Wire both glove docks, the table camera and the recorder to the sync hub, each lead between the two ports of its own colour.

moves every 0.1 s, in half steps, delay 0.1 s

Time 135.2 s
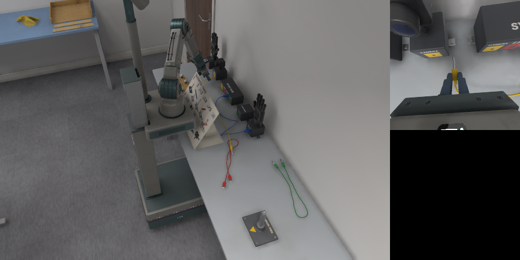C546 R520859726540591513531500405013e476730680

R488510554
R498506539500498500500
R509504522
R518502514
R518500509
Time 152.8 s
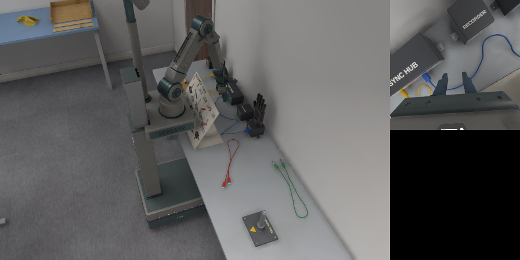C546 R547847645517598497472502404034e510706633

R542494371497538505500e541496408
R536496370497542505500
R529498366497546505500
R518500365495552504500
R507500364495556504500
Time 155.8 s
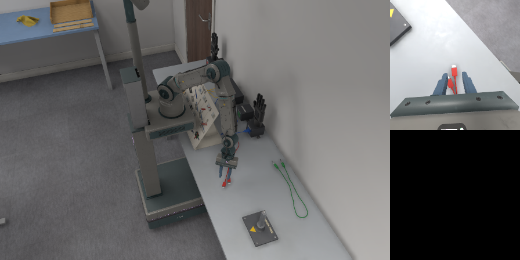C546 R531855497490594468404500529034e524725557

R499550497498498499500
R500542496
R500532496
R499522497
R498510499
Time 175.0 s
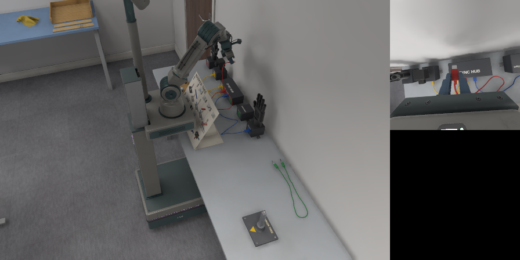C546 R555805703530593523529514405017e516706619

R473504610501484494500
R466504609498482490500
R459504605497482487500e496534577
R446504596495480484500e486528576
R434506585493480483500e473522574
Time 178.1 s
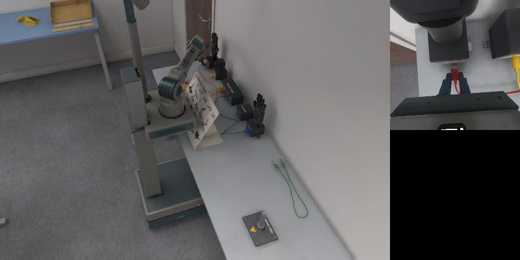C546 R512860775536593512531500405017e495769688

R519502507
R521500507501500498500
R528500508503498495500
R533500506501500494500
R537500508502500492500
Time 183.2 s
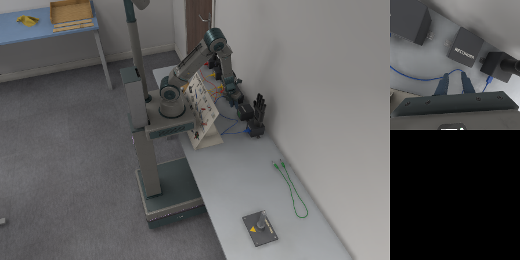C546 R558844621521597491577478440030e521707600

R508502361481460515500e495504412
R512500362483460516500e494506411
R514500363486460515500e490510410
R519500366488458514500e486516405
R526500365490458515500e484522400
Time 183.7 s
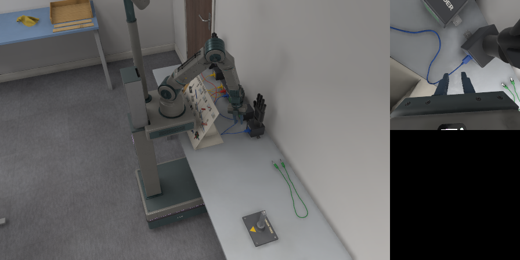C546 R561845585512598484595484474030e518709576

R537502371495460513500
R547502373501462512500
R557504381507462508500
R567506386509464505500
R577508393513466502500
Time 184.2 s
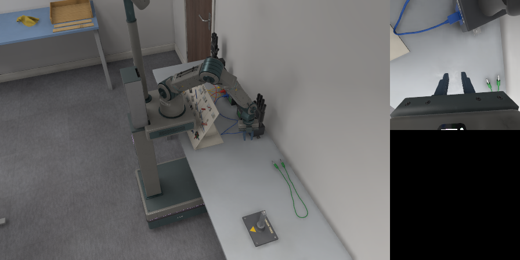C546 R574846553507599489600494507030e513721548

R585508400516468499500e486596401
R589508404520470497500e493610413
R594508409521472495500e507618434
R593508419519476494500e520618456
R584508428517480493500e532610478
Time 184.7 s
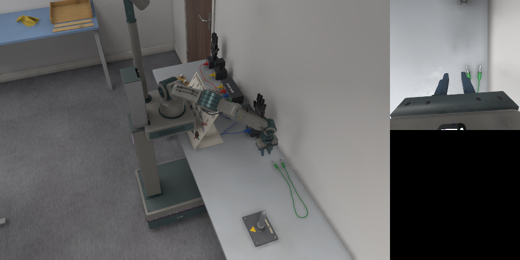C546 R597848529509599509595489530030e514750528

R563506447514484494500
R544504466510488494500
R526502484
hold
hold
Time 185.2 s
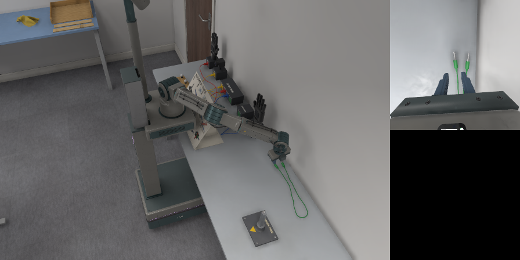C546 R607849520511598518591483537030e520764528

R500498500
hold
hold
R503520508498496504500
R506540514496494507500
R510558521496494512500
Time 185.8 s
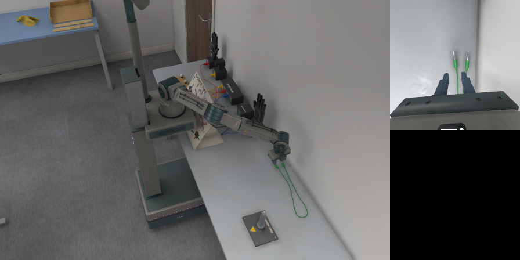C546 R607852521509598517591485539030e522766530

R509562518496494512500
R504556513495494509500
R503546508
R500534504
R501524503
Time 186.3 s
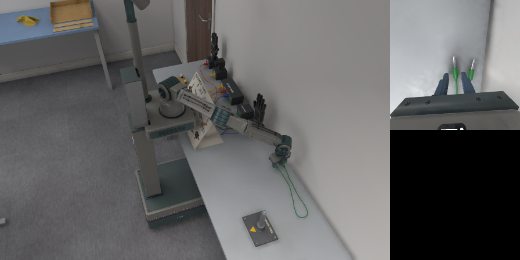C546 R609865525501599514590493543030e529776535

R501512503
hold
hold
R500502500500500500470
hold
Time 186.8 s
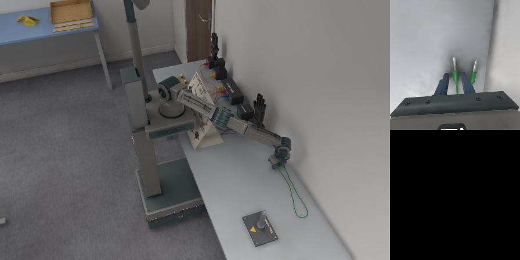C546 R609867525501599514590493543019e529776535

R501502503
hold
R501500503
R502494501
R500484500
R500470500
R498466499
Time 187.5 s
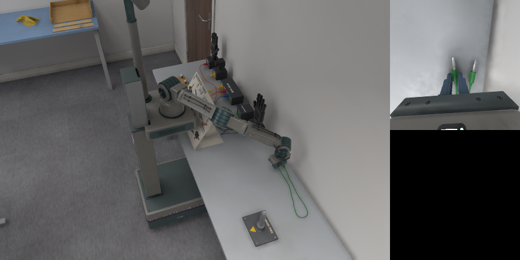C546 R609865525502599514590493543012e528774535

R501476498
hold
R500498500
hold
R498496499
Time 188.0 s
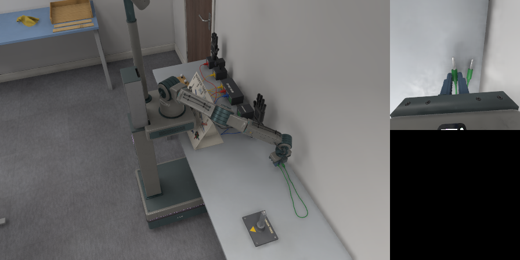C546 R609861525502599514590493543012e528772535

R495482502500504500500
R488460505499510502500
R472440510496524503500e467432481
R454430519495538502500
R437430526492550503500
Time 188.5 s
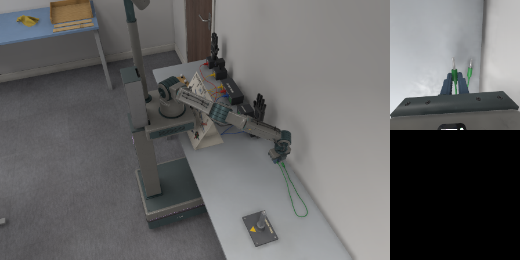C546 R605853526502599512595494532012e522758531

R428434531494558504500
R425438536495560502500
R424438540495560502500
R424436544494560499500
R428436549494558499500
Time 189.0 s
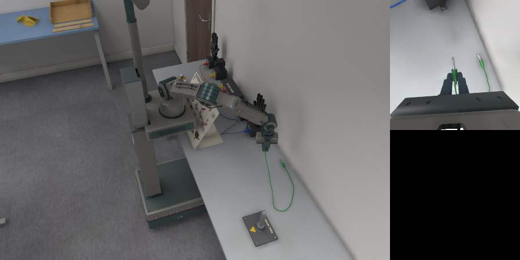C546 R586836535506600503598494481012e507727537

R430434554496552498500
R432432558498546499500
R439430563498538499500e447418569
R445430568498534499500e446428571
R448434575500530500500
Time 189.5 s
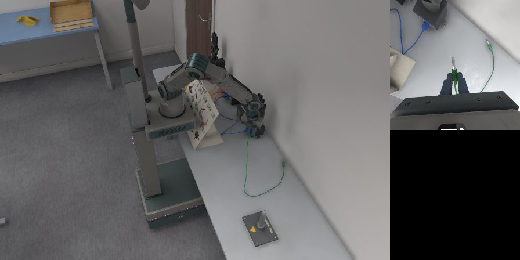C546 R569818550509599495581490442012e494703556

R451436578501524498500
R454440585501520498500
R456446590502518501500
R458452595502516501500
R461460599502516501500
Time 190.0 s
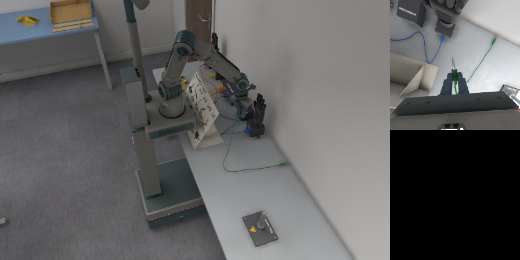C546 R556803571509599493566489426012e480689579

R461466603502514501500
R462474604504514502500
R464482605504514500500
R465488608503514499500
R464494610502512501500
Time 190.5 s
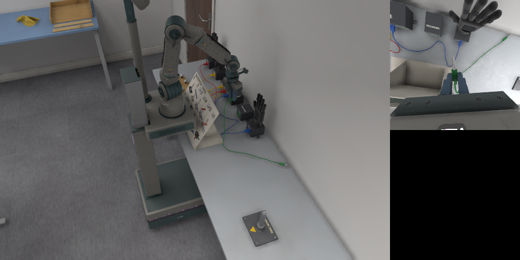C546 R546795597509599493555490417012e469685600

R464498610504512502500
R468504607504514500500
R469508608504514500500
R471514609504512500500
R474520608504512500500e559504454
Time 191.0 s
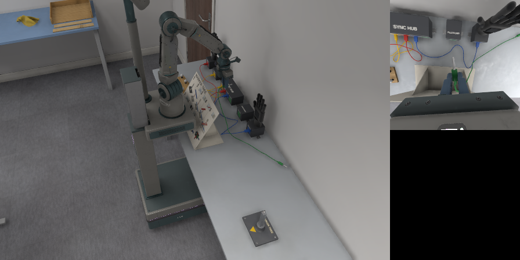C546 R537796626508599494545491411012e468685604

R477526607504512500500e591512445
R479530606505512498500e602520467
R484540606505512498500
R487548604505512498500
R494560596508510497500
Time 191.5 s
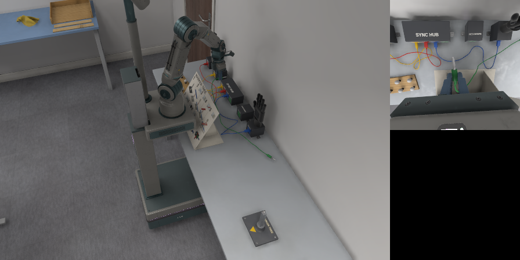C546 R532804653509599496535493407012e493690600

R497570589509508496500
R503580578507506495500e582548564
R508590567507504495500
R514598552507504495500
R514600539507502495500
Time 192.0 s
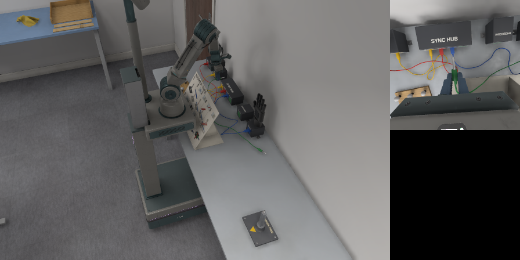C546 R533825674513599502530498405012e513703618

R512590524e540548563
R509574513504500497500e531542549
R506552505e518530534
R504530502e509518522
R502512501e502506510
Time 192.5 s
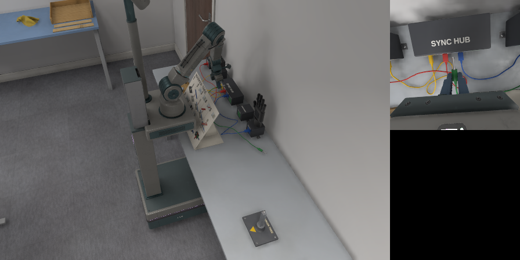C546 R535845679515599505530500405012e520713630

R501504498e501502503
hold
hold
hold
R505512487
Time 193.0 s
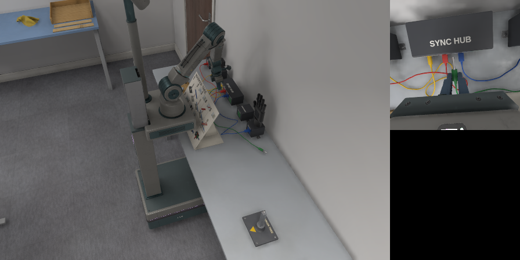C546 R535846679515599505530500405012e520713630

R510524471
R513534462
R515536458499498502500
R516538456e522520496
R517540455
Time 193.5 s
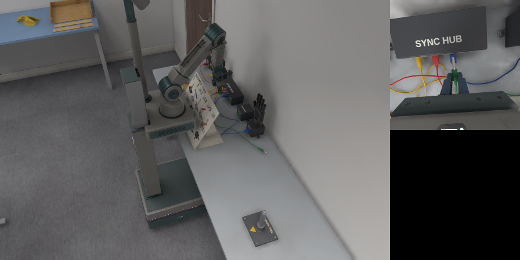C546 R538853671514599505531500405012e524716630

R516538456499498502500
R513534462
R515524474
R517514489
R521506499
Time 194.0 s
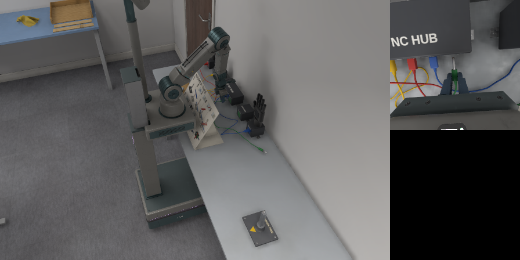C546 R542861662513599505531500405012e528721630

R521502504
R521500506
R521500506
R523498507
R529498508
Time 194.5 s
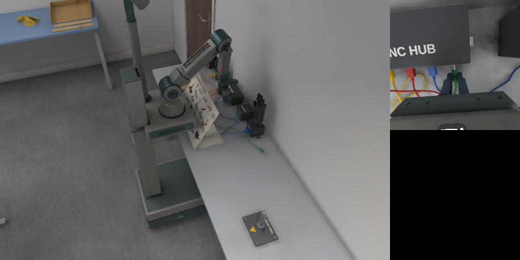C546 R546862663513599504532500405013e531723628

R529498508
R535498511501500494500
R540500514502502492500
R538498513503502490500
R537498512505500491500
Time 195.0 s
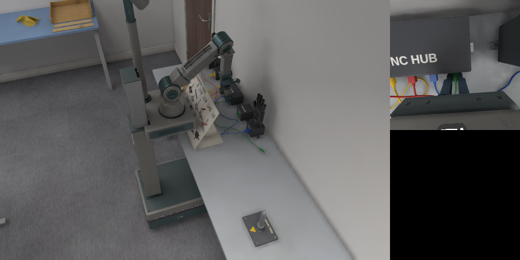C546 R550862664513599503531499405013e532725626

R529498508
R521498506503500495500
R512498504501500498500
R504498500
R501500498500500500500
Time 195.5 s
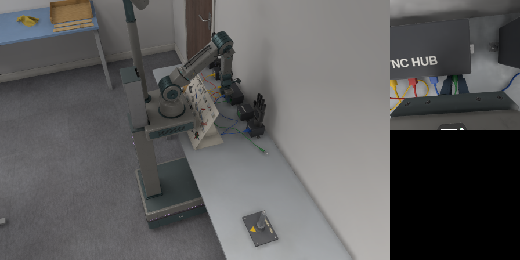C546 R550862665512599504532500405013e532724626

R501500498
hold
hold
R499500497
R497500496
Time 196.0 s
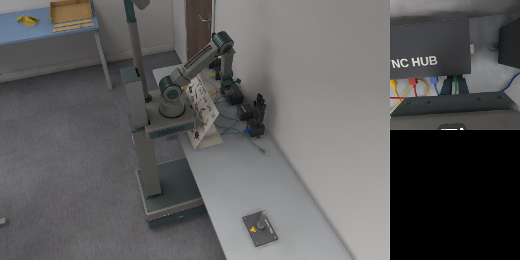C546 R550862665512599504532500405013e532724626

hold
R496500495
hold
hold
R500500500500500500500
hold
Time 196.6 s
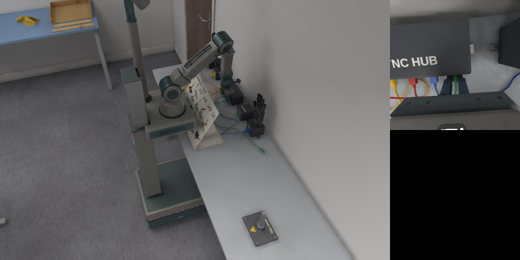C546 R550862665512599505532500405013e532724626

hold
hold
R498500499500500500521
hold
hold
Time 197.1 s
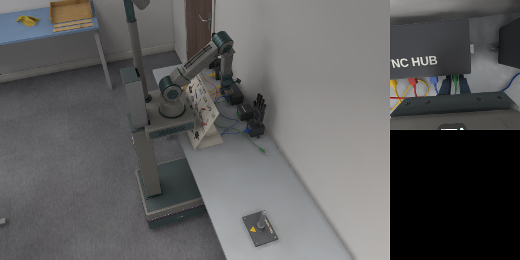C546 R550862664512599504532500405034e532724626

hold
R498492499
R495472497499502502500
R496448487500504500500
R503426468506512501500
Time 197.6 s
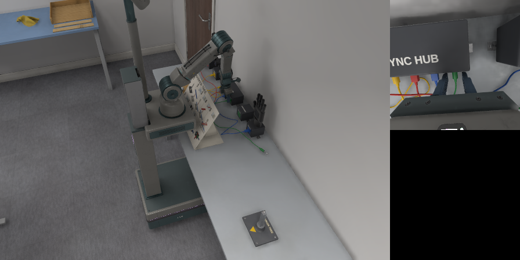C546 R549856663512599504531500405034e530720623

R513416444512520499500
R522420417515528501500
R528434397515532501500
R530450385513534502500e462466382
R527466377508534502500e464478394
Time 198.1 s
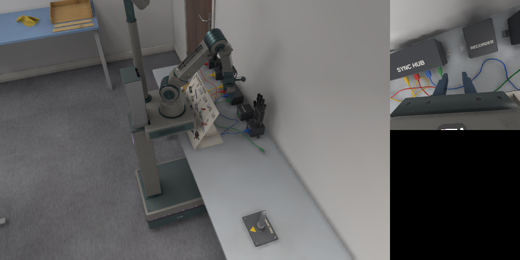C546 R554838642514598512506512401034e519706596

R524484371502532501500e469486417
R520500369498528499500e473490439
R518510368496526498500e481498450
R523514368495522497496e486502448
R527514368496518495500e489510438
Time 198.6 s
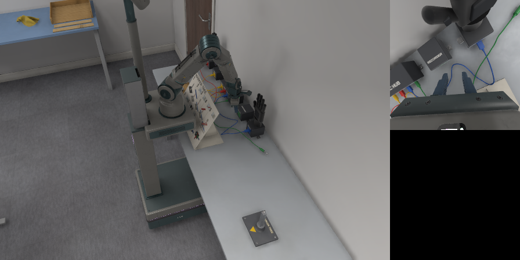C546 R560837608517598508482511402030e513704578

R533512371501514494500e487518424
R538510373504514493500e480526407
R544508374505514494500e476538393
R551508378507514495500
R561510385508522497500
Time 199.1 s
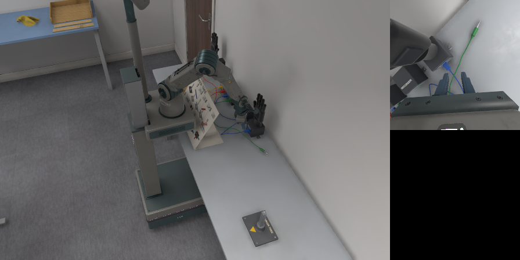C546 R570840575523597509470516406030e507712553

R573518398506538501500
R577524420502548505500
R568528451498550508500
R552526477496546507500
R534520490495534504500
